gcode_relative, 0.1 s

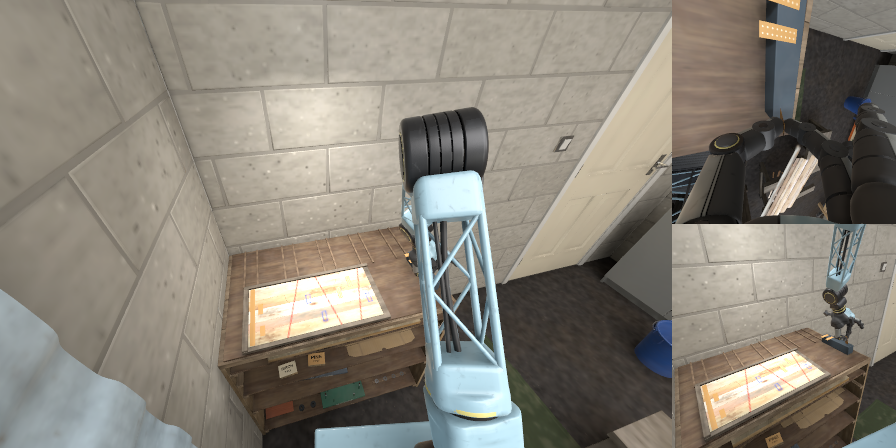R 685 -215 122, 11 -43 -90, 23 -87 44, 0, tips 0 -12 175, 30 104 173, 0 8 178, -30 98 174. Base. Camera 27 198 885, 79 -4 -61, -5 -100 0

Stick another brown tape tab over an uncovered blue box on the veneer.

G91 G1 X-0.4 Y25.6 Z1.2 A0.3 B0.0 C4.8 S0.0
